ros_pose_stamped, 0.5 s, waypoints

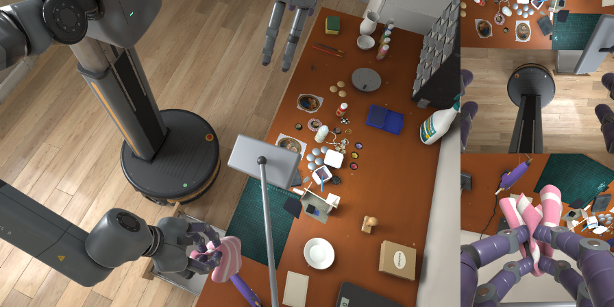R 569 -527 1161, 51 24 -82, -42 91 0, 0, tips 22 -15 175, 22 3 174, -22 8 175, -22 -10 175. L 571 -60 1427, 0 0 -100, 0 -100 0, 151, tips 22 88 176, 22 -88 176, -22 -88 176, -22 88 176. Camera 663 -606 1947, -17 39 -91, 92 39 -1
right_pose: {position: {x: 0.5688, y: -0.5273, z: 1.1613}, orientation: {x: -0.206, y: 0.932, z: 0.064, w: 0.290}}
right_gripper: {position: 0.0000}
right_thumb: {thumb_x: 0.0221, thumb_y: -0.0152, thumb_z: 0.1749}
right_index: {index_x: 0.0221, index_y: 0.0028, index_z: 0.1741}
right_middle: {middle_x: -0.0221, middle_y: 0.0083, middle_z: 0.1752}
right_ring: {ring_x: -0.0221, ring_y: -0.0099, ring_z: 0.1754}
left_pose: {position: {x: 0.5708, y: -0.0599, z: 1.4268}, orientation: {x: -1.000, y: 0.000, z: 0.000, w: 0.000}}
left_gripper: {position: 0.1513}
left_thumb: {thumb_x: 0.0221, thumb_y: 0.0876, thumb_z: 0.1759}
left_index: {index_x: 0.0221, index_y: -0.0876, index_z: 0.1759}
left_middle: {middle_x: -0.0221, middle_y: -0.0876, middle_z: 0.1759}
left_ring: {ring_x: -0.0221, ring_y: 0.0877, ring_z: 0.1759}

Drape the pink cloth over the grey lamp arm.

right_pose: {position: {x: 0.5809, y: -0.5373, z: 1.2491}, orientation: {x: -0.204, y: 0.927, z: 0.066, w: 0.306}}
right_thumb: {thumb_x: 0.0221, thumb_y: 0.0074, thumb_z: 0.1640}
right_index: {index_x: 0.0221, index_y: -0.0280, index_z: 0.1544}
right_middle: {middle_x: -0.0221, middle_y: -0.0261, middle_z: 0.1546}
right_ring: {ring_x: -0.0221, ring_y: 0.0247, ring_z: 0.1547}
